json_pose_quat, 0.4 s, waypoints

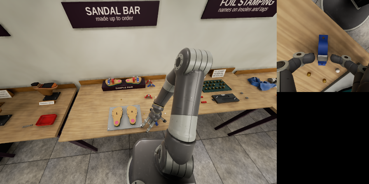R 386 0 844, 0 0 -100, -66 76 0, 37, tips 0 -32 158, 30 125 157, 0 29 160, -30 125 157. Base. Camera 17 156 1701, 65 -1 -76, -1 -100 0
{"arm": {"position": [0.386, 0.000, 0.844], "rotation": [0.001, -0.350, 0.937, -0.002], "gripper": 0.037, "thumb": [0.000, -0.032, 0.158], "index": [0.030, 0.125, 0.157], "middle": [0.000, 0.029, 0.160], "ring": [-0.030, 0.125, 0.157]}, "base": [0.000, 0.000, 0.000]}

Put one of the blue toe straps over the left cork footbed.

{"arm": {"rotation": [-0.002, -0.350, 0.937, -0.001], "gripper": 0.026, "thumb": [0.000, -0.027, 0.158], "index": [0.030, 0.125, 0.156], "middle": [0.000, 0.023, 0.160], "ring": [-0.030, 0.124, 0.158]}}
